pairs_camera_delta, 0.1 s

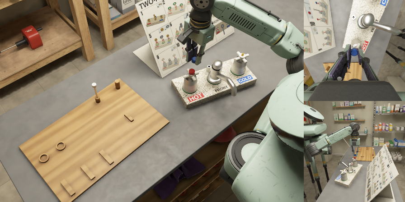R 146 -148 1068, 1 60 80, 66 60 -46, 19. Base. Camera 943, -1 -60 -80

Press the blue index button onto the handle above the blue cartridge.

position x=+50 y=-18 z=+5 rotation rx=+0.1 ry=+0.3 rz=-0.2 grip=-8 | base forward=+0 left=+0 turn_left=+0.0
